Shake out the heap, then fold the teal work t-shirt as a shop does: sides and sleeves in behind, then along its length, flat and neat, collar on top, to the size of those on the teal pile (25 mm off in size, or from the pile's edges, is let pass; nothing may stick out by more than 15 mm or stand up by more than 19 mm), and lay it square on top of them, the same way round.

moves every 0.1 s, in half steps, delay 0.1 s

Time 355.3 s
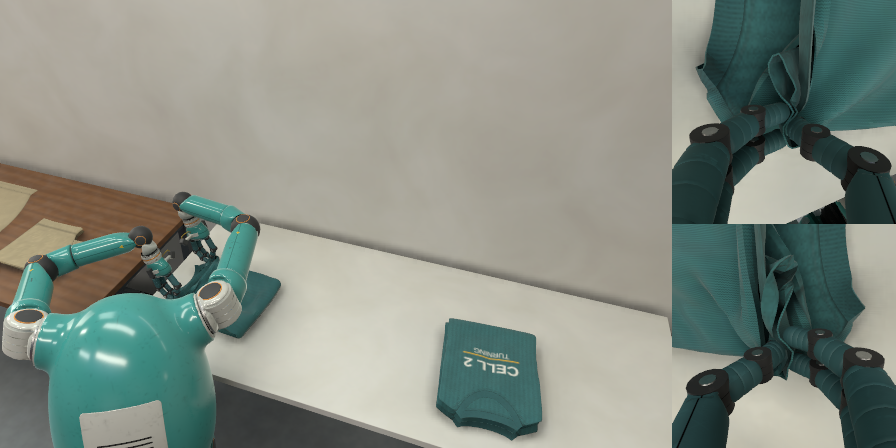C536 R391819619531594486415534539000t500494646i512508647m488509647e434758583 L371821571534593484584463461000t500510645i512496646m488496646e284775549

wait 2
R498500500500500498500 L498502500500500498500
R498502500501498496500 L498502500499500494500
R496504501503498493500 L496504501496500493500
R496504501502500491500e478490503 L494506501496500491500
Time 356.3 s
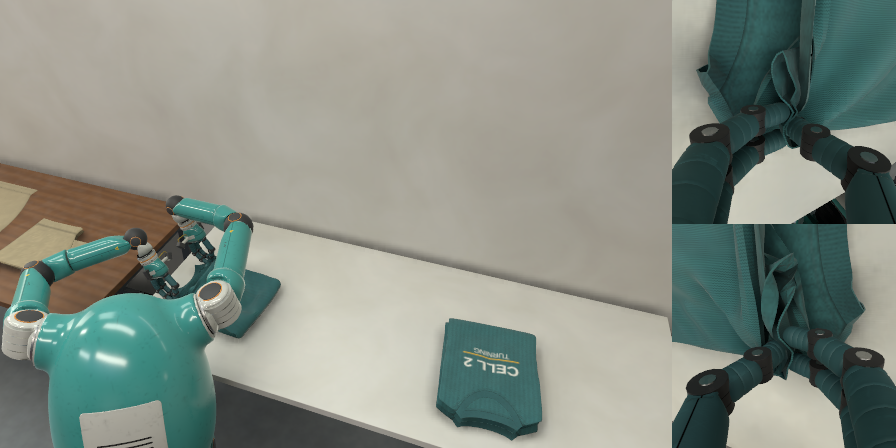C536 R390821619541591489418541539000t500494646i512508647m488509647e429757583 L370823572543588481580453463000t500510645i512496646m488496646e281779546

R496506501502498489500e477496499 L496508501496500491500
R496506501502498491500 L496508501494500491500
R496504499503500493500e482492500 L497506503496500493500
R498504500503500493500e484492499 L497504503497500495500
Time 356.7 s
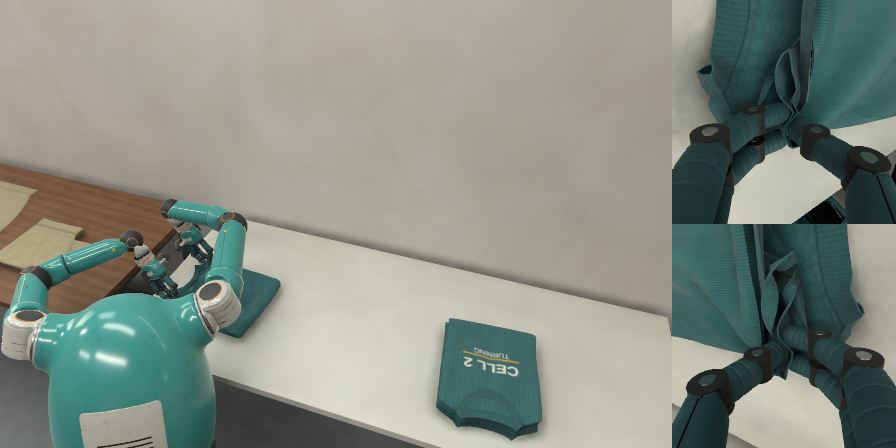C536 R390822619547588492421547539000t500494646i512508647m488509647e424756583 L369824572549584477577446465000t500510645i512496646m488496646e278783544

R498500500e491490498
Re496500501
hold
R500502500
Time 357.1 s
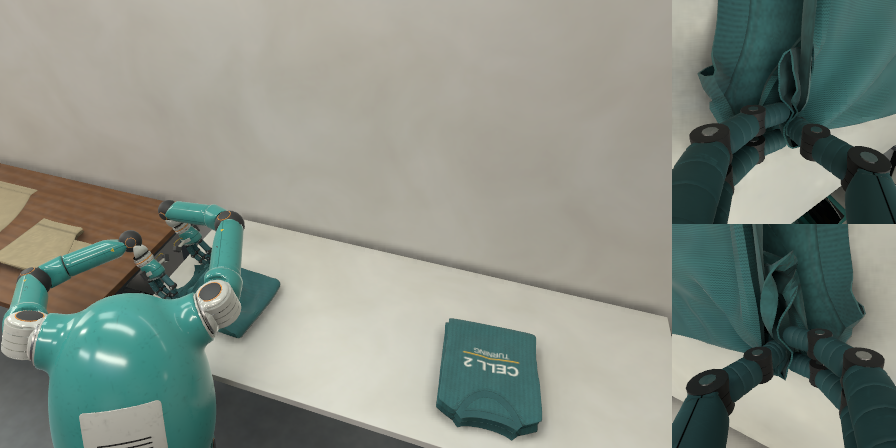C536 R389822619549587493422548540000t500494646i512507647m488509647e422755583 L369824572551583477576444466000t500510645i512496646m488496646e278784544

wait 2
R500500500500500502500t500513493i500491496m500489496 Lt500489495i500509496m500507497
R498500502501500504500t500501497i500500498m500499498 L498500500503500503500t500498498i500498498m500497499
R497498503500500508500t500489499i500510500m500508500 L496498501504500509500t500508500i500487500m500487501
R494496501501500512500t500486499i500512500m500511500 L494496501505500513500t500511501i500485501m500485501
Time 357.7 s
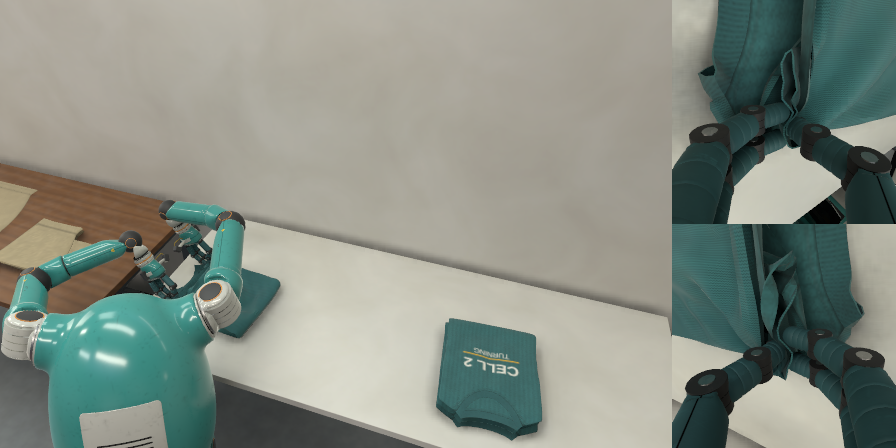C536 R389822619548587493421547540000t500493646i512508646m488509647e423755583 L369824572550584477576445465000t500510645i512495646m488495646e278783544

R494496501501500514500t500486500i500512501m500511500 L497496503507500513500t500512501i500486501m500486501
R495498503501500514500t500493500i500506500m500506500 L495498503507500515500t500506500i500493500m500493500
R495500503501500514500t500498500m500502500 L495500503507500515500t500502500
R495500503501500514500 L495498503507500513500
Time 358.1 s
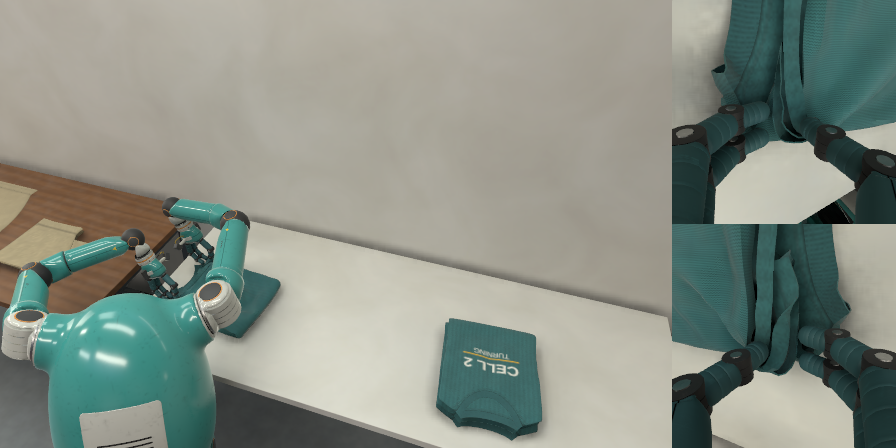C536 R388821620539592493417539540024t500478645i512520647m488520646e427754583 L367824573541589481581455463024t500522645i512480647m488480646e279779546

R495500503501502514500 L494498501507500513500
R493500504503502514500 L492500502505500515500
R493500504502500512500 L493500504505500515500
R493500504501500512500 L493502506507500515500
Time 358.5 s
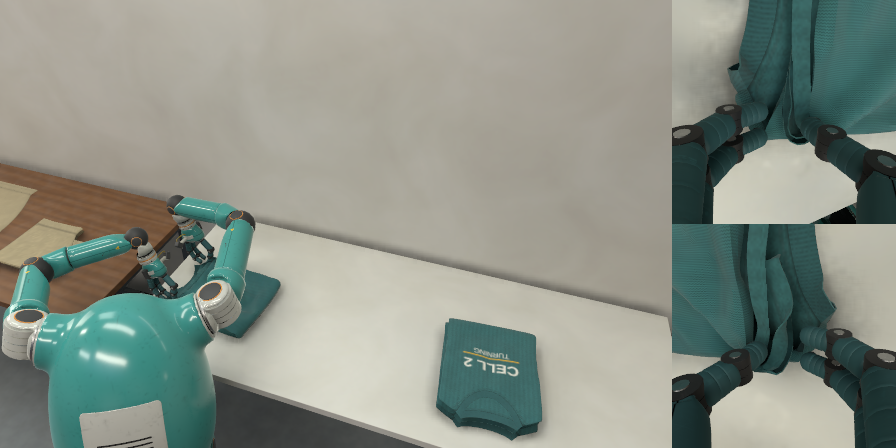C536 R386822621530595494414529541025t500478645i512520646m488520646e431754583 L366824573532594486585465461025t500522645i512480646m488480646e281775547

R493500504501500514500 L493502504507500513500
R493500506503500514500 L493500504507500513500
R493502506503500514500 L493500504507500515500
R491500506503500514500e514496499 L491500504505500515500
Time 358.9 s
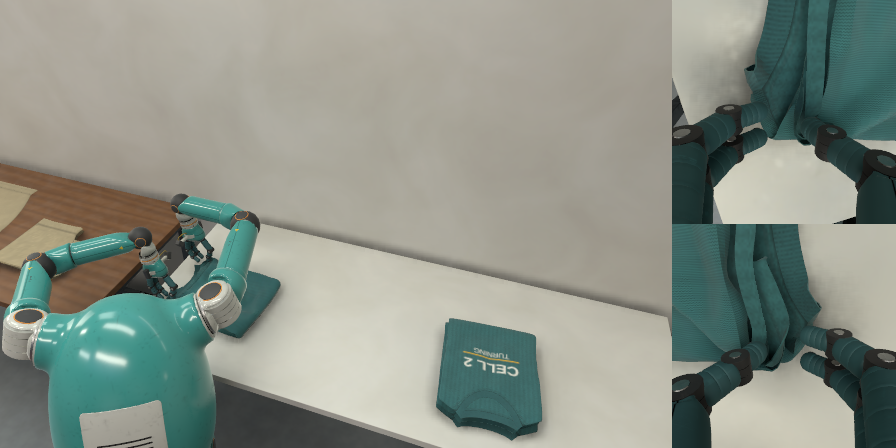C536 R384822622520598495411520541025t500478645i512520646m488520646e435755583 L364824574522597491588476459025t500522645i512480646m488480646e283772549

R489498504503500514500e512494499 L491500504505500515500
R487498505503500514500 L489498504507500515500
R487498507503500514500 L489498504507500513500
R487496507503500514500 L489496506507500513500
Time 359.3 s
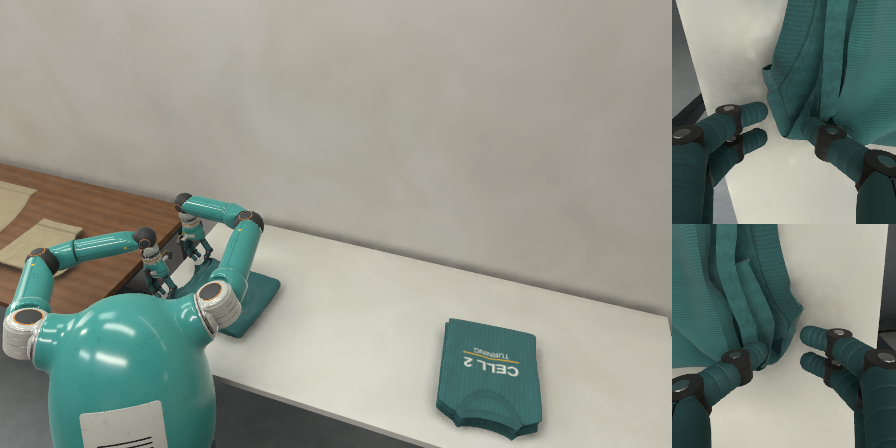C536 R382822623510599498410510542025t500478645i512520646m488520646e438754582 L361824575511599495590488459025t500522645i512480646m488480646e286769550

R491494504502500512500 L493496504505500513500
R495494503502500510500 L495494503504500511500
R498492500502500508500 L498490502504500507500
R500488500 L500488500
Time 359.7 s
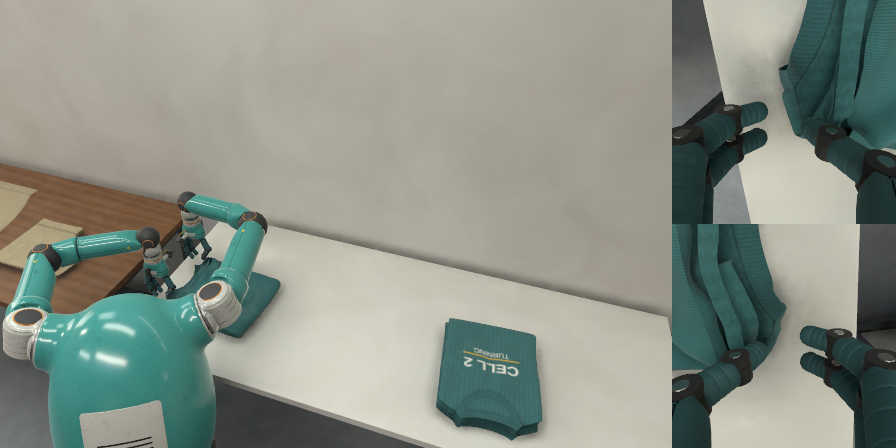C536 R379821624502600499409502542025t500478645i512520646m488520646e441755582 L359823577501600499591498458025t500522645i512480646m488480646e288766551

R500482500 L500482498
R500476500 L500474498
R500468500 L502468498
R502464498 L503464497
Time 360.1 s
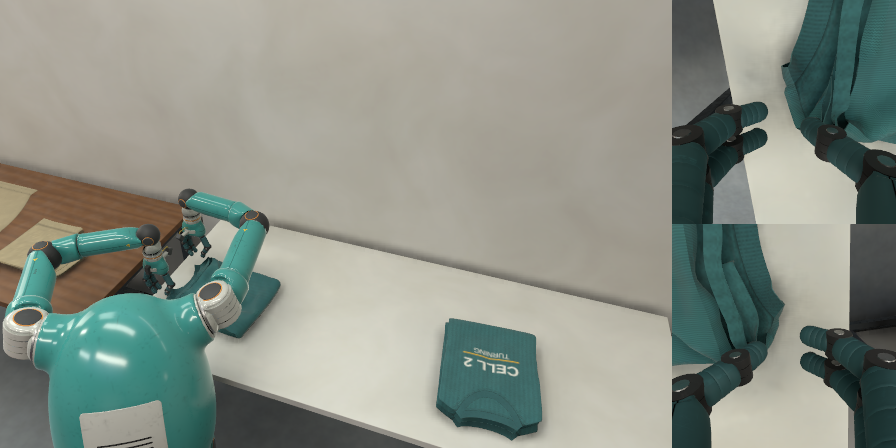C536 R379817624500600500409500542025t500478645i512520646m488520646e442753582 L359819576500600500591500458025t500522645i512480646m488480646e289764552

R503460497 L503460497
R503458497 L503456497
R503460497 L503460497
R503468497 L504468499
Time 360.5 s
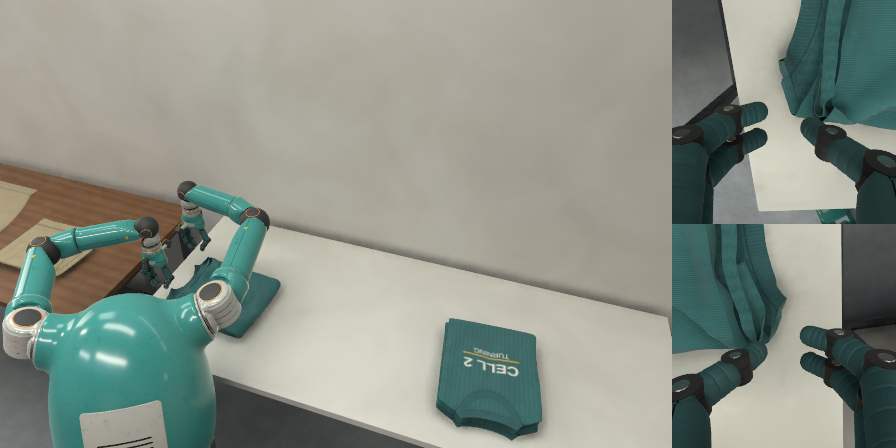C536 R380808624500600500409500542025t500478645i512520646m488520646e443750581 L360811576500600500591500458025t500522645i512480646m488480646e289759552

R502480498 L502482500
hold
L500498500
hold
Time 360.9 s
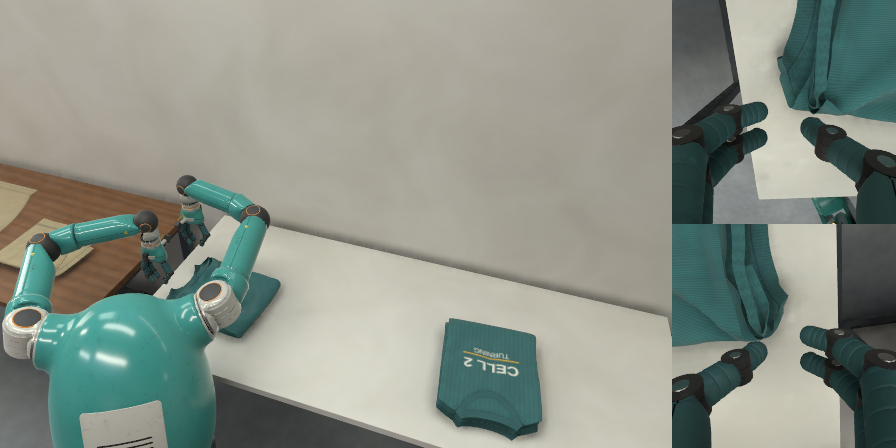C536 R380804623500600500409500542025t500478645i512520646m488520646e443747581 L360806576500600500591500458025t500522645i512480646m488480646e290756552

Rt500499500i500502500m500502500 Lt500501500i500499500m500499500
R502504500500500498500t500490500i500510500m500510500 L502504498t500510500i500490500m500490500
R504508499t500482500i500518500m500518500 L505510497500500498500t500518500i500482500m500482500
R506516501499500496500i500516500m500516500e496498501 L509516494497500495500t500516500
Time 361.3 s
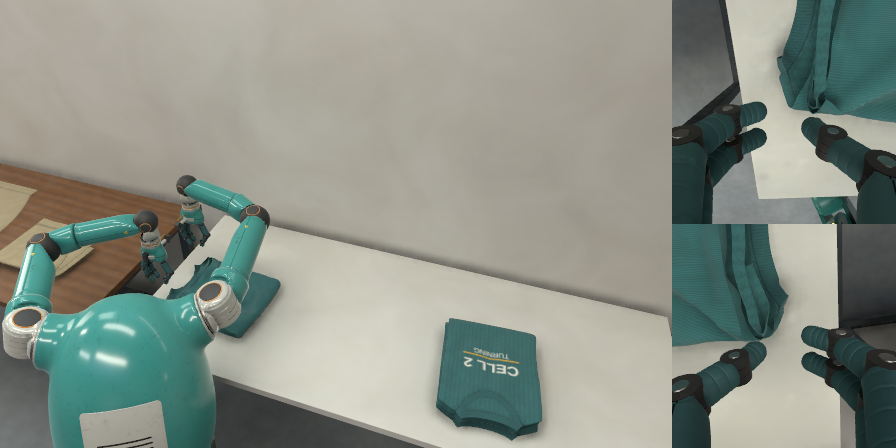C536 R380804623500600500409500542030t500476645i512523646m488523646e443748581 L361806575500600500591500458030t500524646i512477646m488477646e290756552

R510524500496500493500 L512520491496500493500i500490500m500490500
R508526500496500493500t500496500 L512524491496500493500
R508528500496500493500 L510526492496500493500i500498500
R508526500496500493500 L510524492496500493500
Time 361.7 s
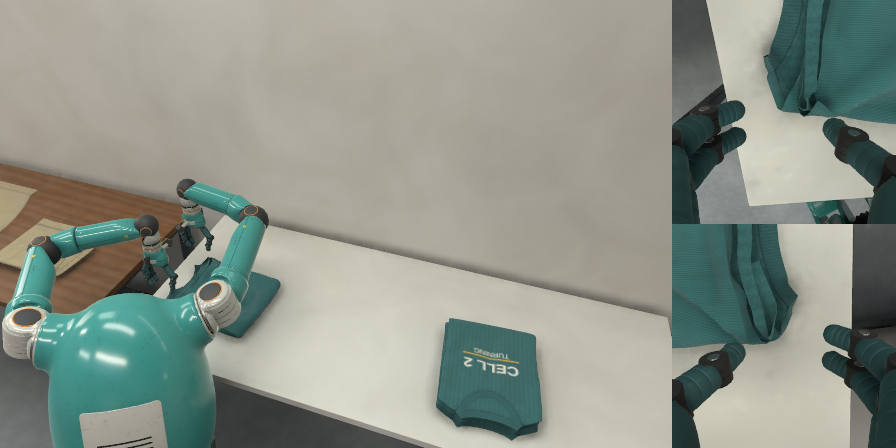C536 R382809623504600498409505542060t500461645i512538646m488538646e442748581 L363810574505600498591495458060t500539646i512462647m488462647e290760552

R508528498496500491500 L509524494496500493500
R506528499496500493500 L507524496496500493500
R504528499499500494500 L503526497496500493500
R502528500499500494500 L503526497499500494500
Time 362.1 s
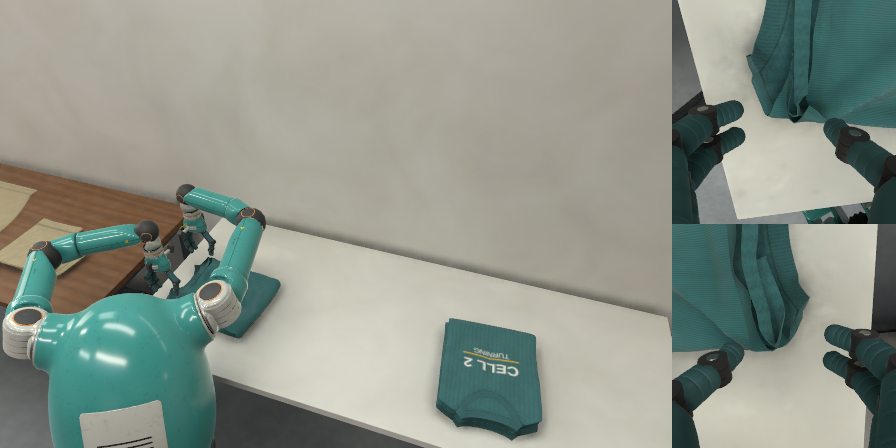C536 R384814623510599495410512541061t500460645i512539646m488539646e439751582 L365816572510599495590489459061t500540646i512461646m488462647e289764551

R502528500 L502526500
R502528500 L502524500
R502528500 L502524500
R500528500 L502524500
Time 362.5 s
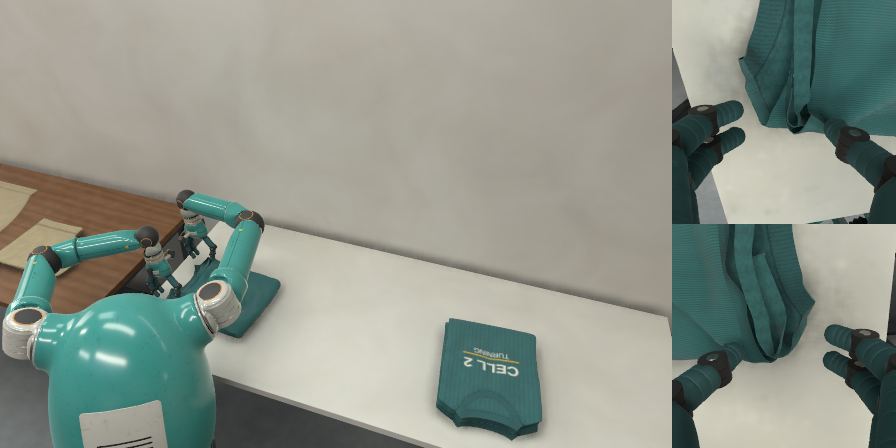C536 R385820623513599494410514541061t500460645i512539646m488539646e438754582 L366821572513599494590486459061t500540646i512461646m488462647e288768551

R500530500 L500524500
R500526500 L500522500
R500518500 L500516500
R500510500 L500510500
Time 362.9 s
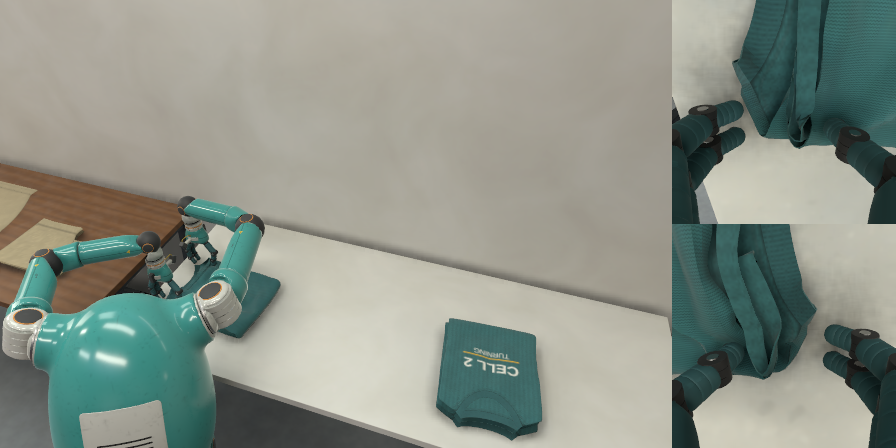C536 R385827623513599494410514541061t500460645i512539646m488539646e438758582 L366826572512599494590486459061t500540646i512461646m488462647e288771551

hold
R500502500
hold
hold
hold
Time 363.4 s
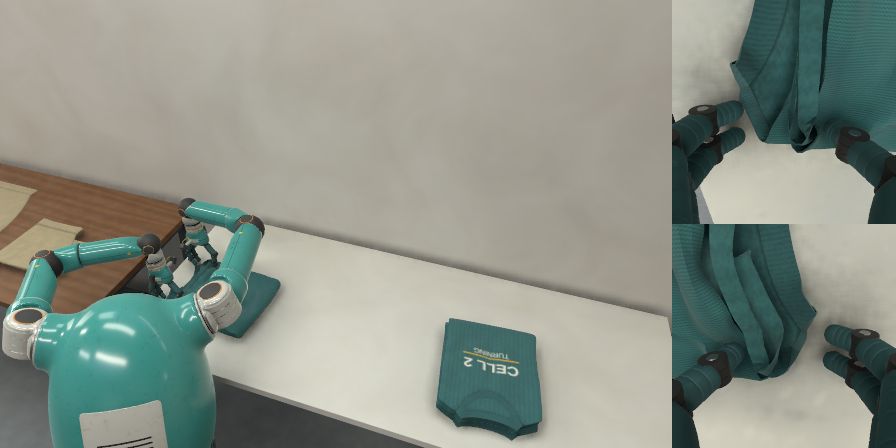C536 R385828623513599494410514541061t500460645i512539646m488539646e438758582 L366828572513599494590486459061t500540646i512461646m488462647e288772551

R502502500t500503500i500498500m500498500 L502502500t500497500i500502500m500503500
R505502497500500502500t500505500i500495500m500495500 L504504499t500495500i500505500m500505500
R505502497500500500500t500505500 L506504499t500495500m500505500
R506502499t500505500i500495500m500495500 L505502497500500498500t500495500i500505500m500505500
R504500499498500498500t500505500i500495500m500495500 L503500497497500497500t500495500i500505500m500505500
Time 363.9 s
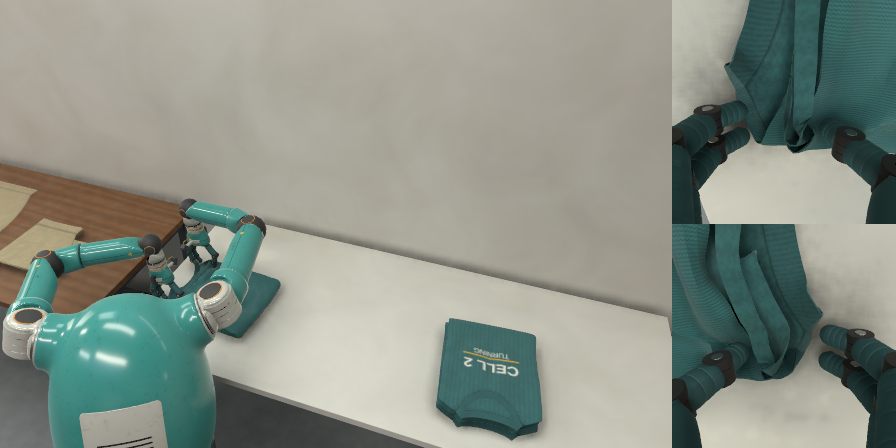C536 R385828622513599494410514541053t500464645i512535646m488535646e439758582 L367828572513599494590486459053t500536646i512465647m488466647e289772551

R506500499497500497500t500505500i500495500m500495500e496492501 L504500499t500495500i500505500m500505500
R503500497499500496500t500505500i500495500m500495500 L506500499499500496500t500495500i500505500m500505500
R503500497499500496500t500505500i500495500m500495500 L505500497499500496500t500495500i500505500m500505500
R506500499497500497500t500505500i500495500m500495500 L504500499499500496500t500495500i500505500m500505500
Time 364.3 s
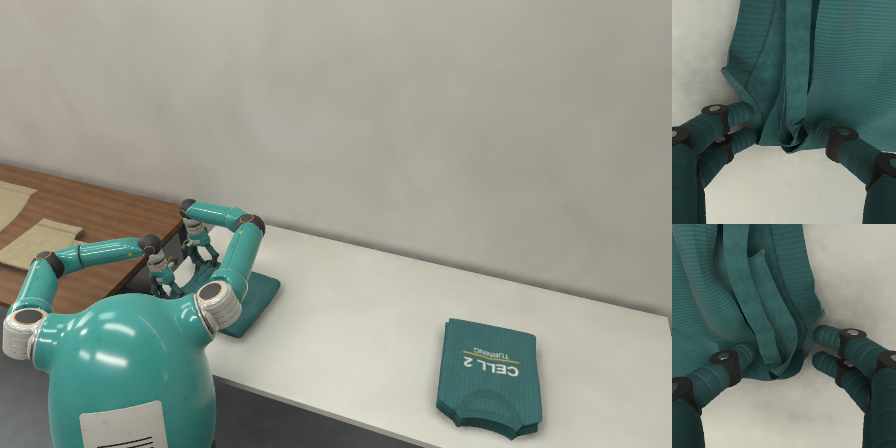C536 R387828622515599493410517541042t500470645i512529646m488529647e438757582 L368828571515599493590483459042t500530646i512471647m488471647e288773551

R504500499497500497500t500505500i500495500m500495500 L504500499497500497500t500494500i500505500m500505500
R504502499499500494500t500505500i500495500m500495500 L504500499497500495500t500494500i500505500m500505500
R504500499499500494500t500505500i500495500m500495500 L505502497497500495500t500494500i500505500m500505500
R503500497496500493500t500505500i500495500m500495500 L503502497497500495500t500494500i500505500m500505500
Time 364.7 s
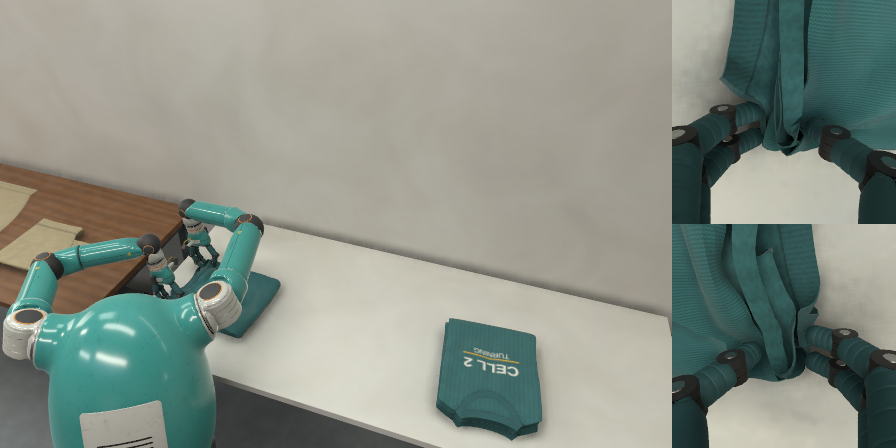C536 R388828621519598492411521541031t500475645i512524646m488523647e437757583 L369828571519598491589479459031t500524646i512476647m488477647e288774550

R503500497496500493500t500505500i500495500m500495500 L503500497496500493500t500494500i500505500m500505500
R504502499496500493500t500505500i500495500m500495500 L504500499496500491500t500494500i500505500m500505500
R506502499496500491500t500505500i500495500m500495500 L504502499496500491500t500494500i500505500m500505500
R503502497494500489500t500505500i500495500m500495500 L504502499496500489500t500493500i500506500m500506500
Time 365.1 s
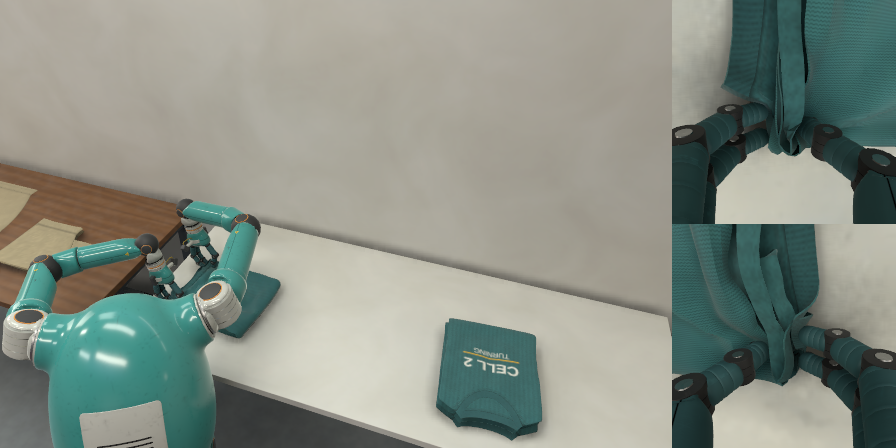C536 R389828621524596489412527540020t500480646i512518647m488518647e435758583 L370828570524596489588473460020t500519646i512481647m488482647e286776550

R504502499493500487500t500505500i500495500m500495500 L503502497496500489500t500493499i500506500m500506500
R504502499t500506500i500495500m500495500 L503502497496500493500t500492499i500506500m500506500
R505502497499500496500t500506500i500495500m500494500 L505502497t500492499i500507499m500507499
Rt500506500i500494500m500494500 L505502497500500498500t500498499i500507499m500507499
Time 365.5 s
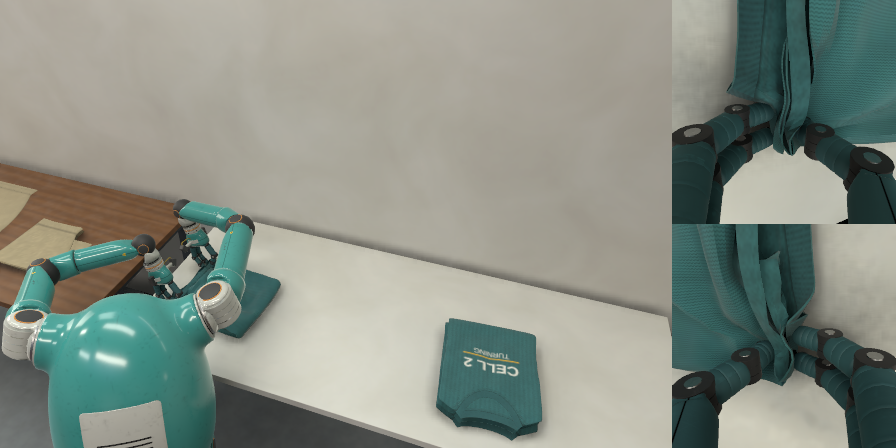C536 R390828620531594486414534539011t500486646i512514647m488513647e430759583 L371828570531594486586466461011t500513647i512485648m488486648e284778548

R504500499t500507499i500494499m500494499 L505502497i500508499m500508499
Rt500505499i500493499m500493499 L502502500i500502499m500508499
Rt500502499i500493499m500493499 Li500501499m500508499
Ri500493499m500492499 Lm500508499
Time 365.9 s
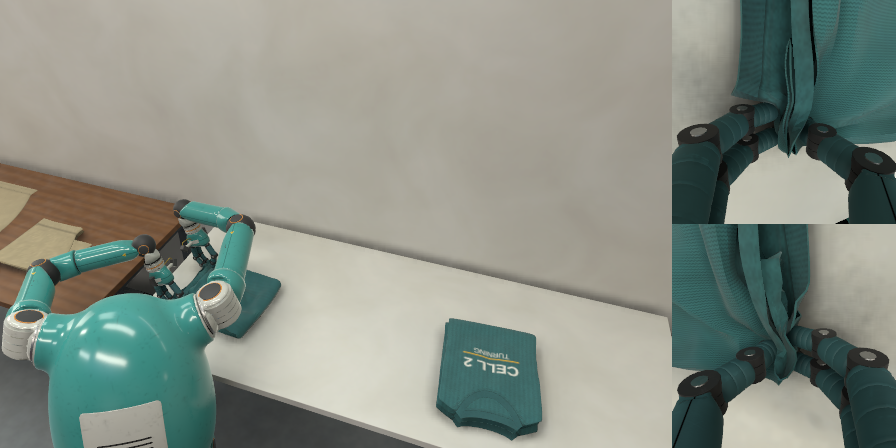C536 R390828620531594486415534539005t500487647i512510647m488510648e431758583 L371828569531594486586466461010t500516647i512487648m488490648e285779548

Ri500493499m500492498 Lm500509498
Ri500493499m500492498 Lt500493497i500505498m500507497
Ri500493499 Lt500487495i500510497m500510495
Rt500511496i500494497m500493497 Lt500481492i500513495m500514493
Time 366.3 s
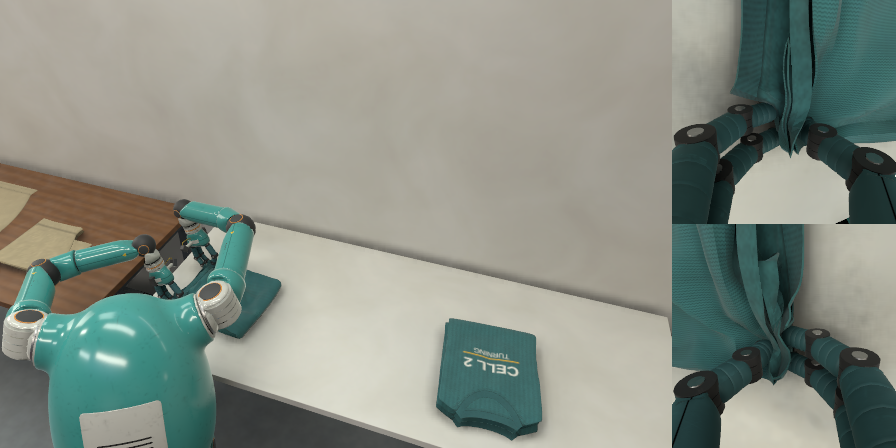C536 R390828620531594486415534539004t500484648i512506648m488506648e431758583 L371828569531594486586466461008t500515646i512487647m488493648e285779548

Rt500517493i500490495m500489495 Li500513495m500514493
Rt500522490i500487493m500485493
Lt500483492
Rm500486493
hold
L500500500
R504496499500498502500 L502496500500498502500
R507490496500496502500 L505490497
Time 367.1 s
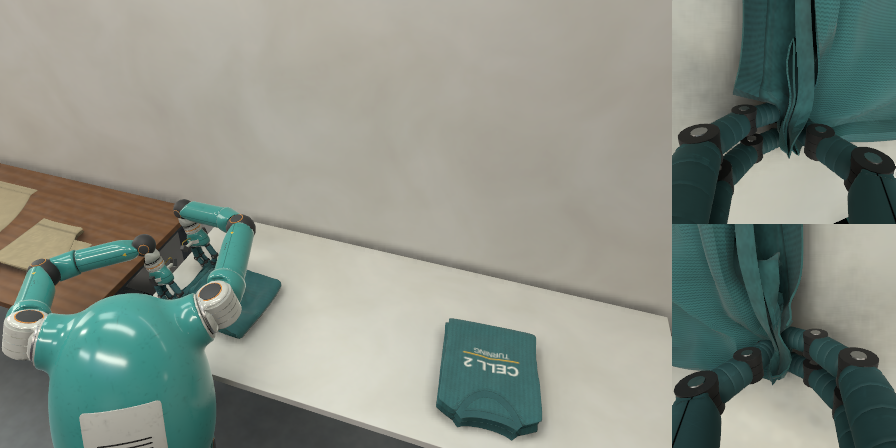C536 R390828620531594486415534539002t500486647i512505647m488505648e431758583 L371828569531594486586466461005t500514646i512490646m488494647e285779548

R509480496502494502500 L511482494500496502500
R511474494503494503500 L513474493500494502500
R515470493501494504500 L515470493501492504500
R515470493501494504500 L515470493501494504500
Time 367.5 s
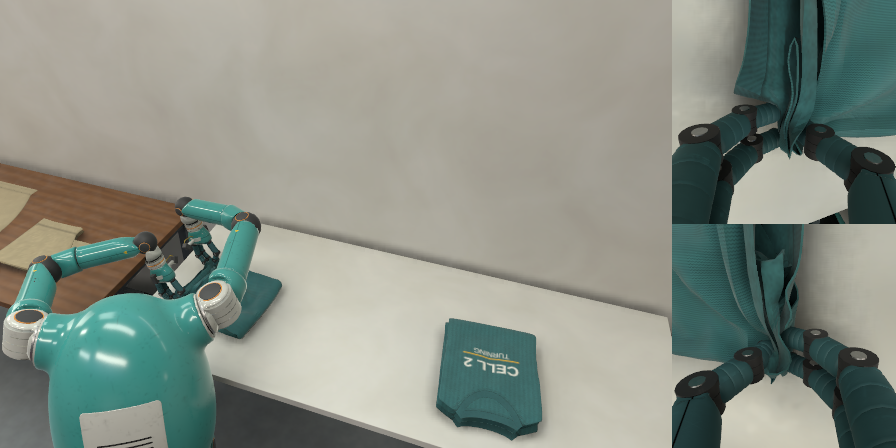C536 R393824619530595488412532536001t500486647i512505647m488505647e435756583 L374823568530595488588468464004t500513646i512490646m488494647e286776549

R515470493501496504500 L514472491501496504500
R515470493501498504500 L512472491503498505500
R515470493501500506500 L515472493503500505500
R517472492504500507500 L515472493501500506500
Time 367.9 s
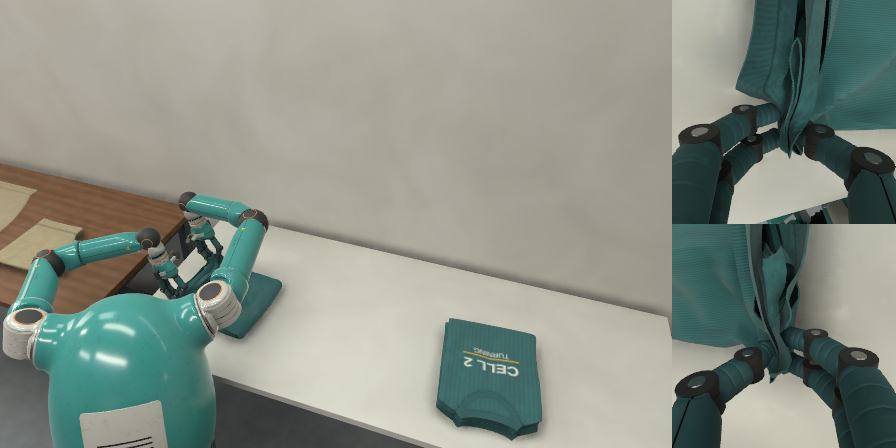C536 R396817617527596490410529534001t500486647i512505647m488505647e441752582 L377817567527596490590472466004t500513646i512490646m488494647e289772551

R517472492503500505500e530476489 L515472493501500506500
R517472492501502506500 L515472493503502505500
R517470492501502506500 L515472493504502507500
R517474492501500506500 L515472493502500508500
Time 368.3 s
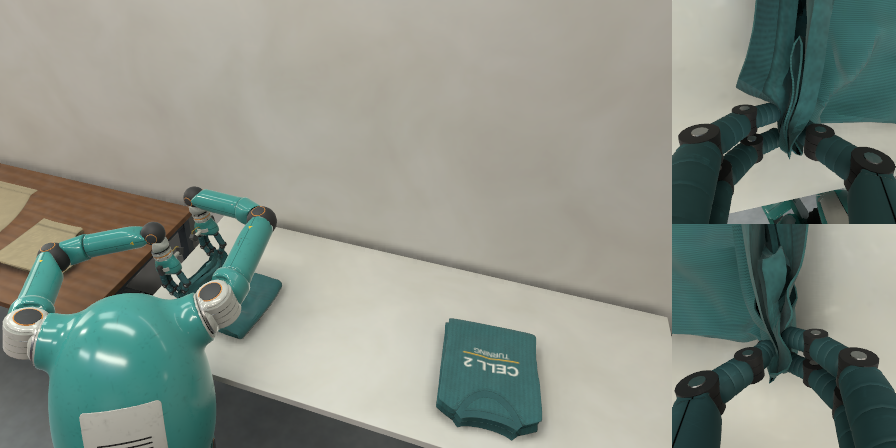C536 R399811616522597492409524535001t500486647i512505647m488505647e448748579 L380811565522597492591476465004t500513646i512490646m488494647e294766553

R517472492502500508500 L515472493501500506500
R517472492504502507500 L514474491501500506500
R513478493 L511478494503500505500
R509484496500500502500 L509482496
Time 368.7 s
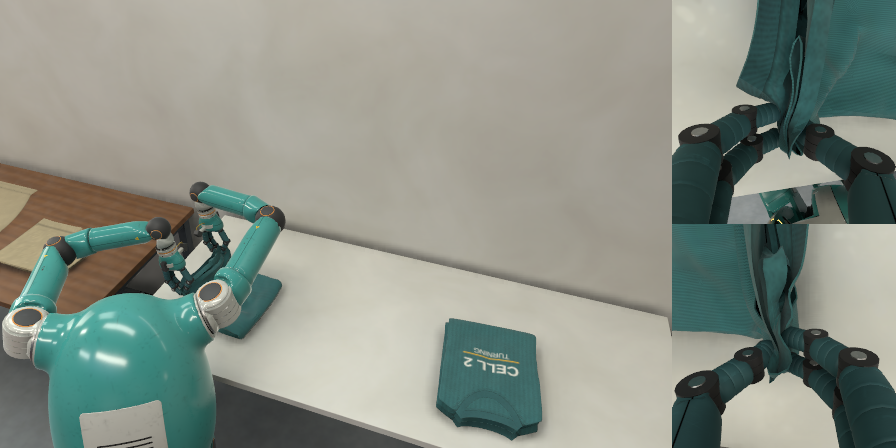C536 R403805614517598494409518536001t500486647i512505647m488505647e455745577 L383805563517598493592482464004t500513646i512490646m488494647e300761554

L504492499500502502500
R502498500
R500500500500500500500 L500500500
hold
hold
